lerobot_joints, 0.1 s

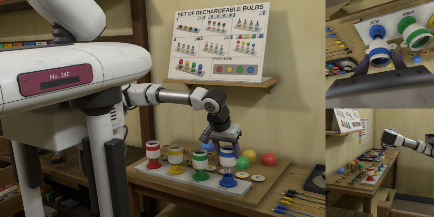R joints -39 104 81 127 97 89 90, 660 -169 950, 40 0 -92, 0 100 0, 57. Torso joints 580. Base. Camera -325 -634 1378, 78 58 -23, 58 -81 -6
{"j1.pos": -38.6, "j2.pos": 103.7, "j3.pos": 80.7, "j4.pos": 127.2, "j5.pos": 97.1, "j6.pos": 88.9, "j7.pos": 89.9, "grip.pos": 52, "t1.pos": 580.0, "forward.pos": 0.0, "left.pos": 0.0, "turn_left.pos": 0.0}

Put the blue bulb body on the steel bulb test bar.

{"j1.pos": -38.6, "j2.pos": 103.5, "j3.pos": 81.1, "j4.pos": 127.4, "j5.pos": 97.5, "j6.pos": 88.7, "j7.pos": 89.7, "grip.pos": 50, "t1.pos": 580.0, "forward.pos": 0.1, "left.pos": 0.0, "turn_left.pos": 0.0}
